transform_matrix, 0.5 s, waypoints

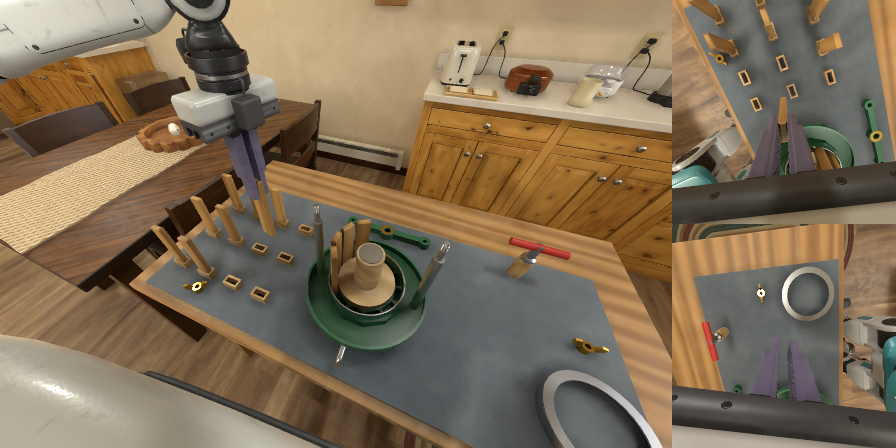R 380 -330 313, 0 0 -100, -93 36 0, 12. L 428 260 263, 0 0 -100, 95 -31 0, 10. Base. Head 17 46. Camera 147 24 520, 67 21 -72, 29 -96 0
right matrix: -0.356 -0.935 -0.003 0.380 -0.935 0.356 0.000 -0.330 0.001 0.003 -1.000 0.313; gripper: 0.012
left matrix: 0.308 0.951 -0.001 0.428 0.951 -0.308 0.003 0.260 0.003 -0.002 -1.000 0.263; gripper: 0.010
base: 0.000 0.000 0.000
head: 0.299 0.800

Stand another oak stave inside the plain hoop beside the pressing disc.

right matrix: -0.356 -0.935 -0.003 0.380 -0.935 0.356 0.001 -0.330 0.000 0.003 -1.000 0.313
left matrix: 0.546 0.838 -0.003 0.362 0.838 -0.546 -0.001 0.100 -0.002 -0.002 -1.000 0.332; gripper: 0.000
